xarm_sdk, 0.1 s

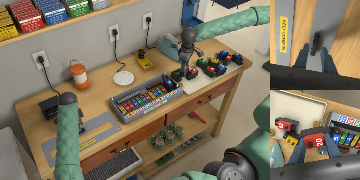R 657 -86 162, 0 -1 -100, -43 90 0, 41. L 715 588 52, 0 0 -100, 100 -4 0, 28. Base. Camera -67 719 1066, 59 -37 -72, -56 -83 -3
right.set_servo_cartesian([656.7, -86.1, 161.6, -179.8, -0.4, -154.5])
right.set_gripper_position(318)
left.set_servo_cartesian([714.5, 587.8, 51.9, -179.9, 0.2, 88.0])
left.set_gripper_position(216)
base.move(0.0, 0.0, 0.0)

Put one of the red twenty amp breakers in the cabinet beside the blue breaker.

right.set_servo_cartesian([668.8, -45.7, 162.2, -180.3, 0.0, -132.0])
right.set_gripper_position(249)
left.set_servo_cartesian([713.7, 587.4, 53.4, -180.0, 0.1, 87.9])
